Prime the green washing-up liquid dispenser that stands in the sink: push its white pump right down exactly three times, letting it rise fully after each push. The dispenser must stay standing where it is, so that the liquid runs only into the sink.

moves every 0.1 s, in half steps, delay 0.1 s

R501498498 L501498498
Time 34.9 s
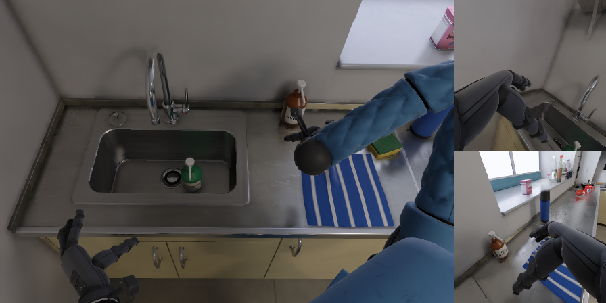C555 R560663379478575562595501533096t517487622i529606624m506607625r482607621e606583345 L445658310514552585592524470096t517513622i529394624m506393625r482393621e459708223

Rt507504501i500503499m500501500
Rt537526501i501512494m500509498r500504499
Rt558557488i503527483m500525493r499513495
Rt553582468i504532476m500533487r497528485
Rt514590453i503525480m500531484r497531480
Rt485567461i502513488m500522484
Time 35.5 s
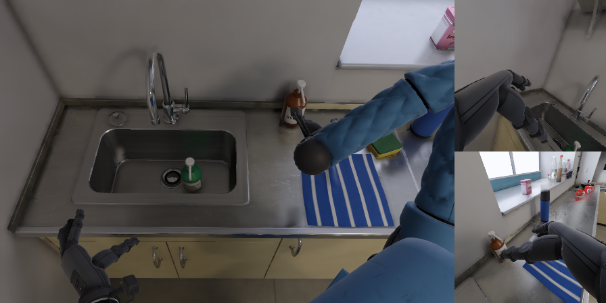C555 R560663379478575562595501532055t583566596i532635606m506640613r479632609e606583345 L445658310514552584592524470096t517513622i529394624m506393625r482393621e459708223

Rt480534480i501506494m500510491r499508492
Rt488510496i500502498m500501498r500501499
Rt496493507i498479516m500478514r501488509
Rt492479513i494444527m500426515r505450520
Rt481466512i492421522m500401482r508411498
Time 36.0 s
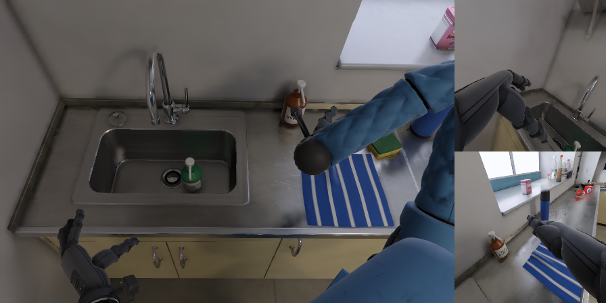C555 R560663379478575562595501532020t562597580i532629610m506638613r479635606e606583345 L445658310514552585592524470096t517513622i529394624m506393625r482393621e459708223

Rt469456502i493433508m500422459r507414461
Rt470463495i496460498m500464459r504448450
Rt479476493m500492482
Rt490491495i500497499m500498493
Rt490495496i500501500m500499495r500500494
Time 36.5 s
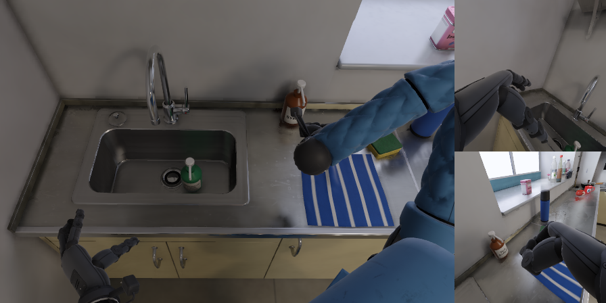C555 R560663379478575562595501532000t529546584i524551625m506544579r487540571e606583345 L445658310514552585592524470096t517513622i529394624m506393625r482393621e459708223

R501500498t496499497i500498500r500500496 L499502497
R499510497t497498498i500499500e494514503 L499512497e510520511
R499524497t499499498i500498500m500500499e494528506 L498526499e516538521
R499538502t499500499e493540508 L500538500e516550524
R495550504498500499500e484544516 L500544500500500500500e515554518
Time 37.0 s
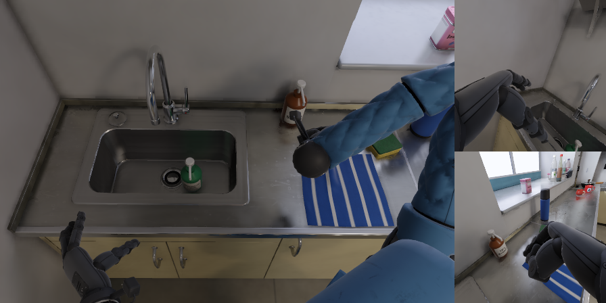C555 R559667379478575562595501532000t524544581i524548624m506544575r487540567e605588346 L445662310514552584592524470096t517513622i529394623m506393625r482393621e462715226

R491560507496500495500e472550523 L501552498e516556512
R491560507496500495500e470550524 L501550498e513554513
R491556507498500496500e476550521 L501542498e507550516
R492552505497500498500e479548520 L500540500498500499500e500546516
R491552507497500498500e479548520 L496548502e499546509
